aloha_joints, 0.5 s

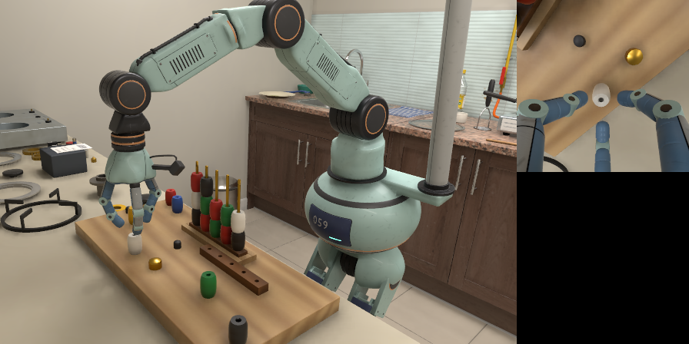R joints 7 41 70 1 62 -21, 598 -69 101, -1 0 -100, 97 25 0, 41, tips 0 -29 146, 24 14 147, -25 14 146. Torso joints 279. Base. Camera 908 625 450, -64 -70 -31, -74 67 4
[0.114, 0.715, 1.221, 0.019, 1.078, -0.371, 0.29, 0.000, -0.029, 0.146, 0.024, 0.014, 0.147, -0.025, 0.014, 0.146, 0.279, 0.000, 0.000, 0.000]

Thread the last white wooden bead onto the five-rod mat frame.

[0.119, 0.727, 1.222, 0.023, 1.067, -0.136, 0.29, 0.000, -0.029, 0.147, 0.024, 0.014, 0.147, -0.025, 0.014, 0.146, 0.279, 0.000, 0.000, 0.000]
